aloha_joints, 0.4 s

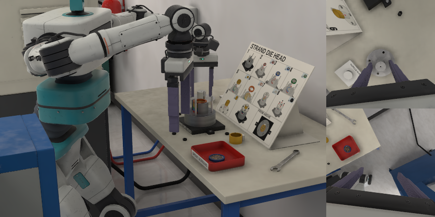R joints 111 57 -94 89 -79 103 -147, 480 -345 225, 0 0 -100, 0 -100 0, 128. L joints 70 84 -78 101 87 -83 -60, 392 478 34, 0 -1 -100, -98 -22 0, 62. Torso joints 280. Base. Camera 762 -1642 706, -23 92 -32, 97 24 -2
[1.228, 1.464, -1.362, 1.761, 1.514, -1.445, -1.055, 0.48, 1.936, 0.987, -1.644, 1.553, -1.371, 1.805, -2.558, 1.00, 0.280, 0.000, 0.000, 0.000]

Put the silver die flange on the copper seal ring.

[1.217, 1.461, -1.367, 1.757, 1.509, -1.428, -1.055, 0.17, 1.936, 0.987, -1.644, 1.553, -1.371, 1.805, -2.558, 1.00, 0.280, 0.000, 0.000, 0.000]
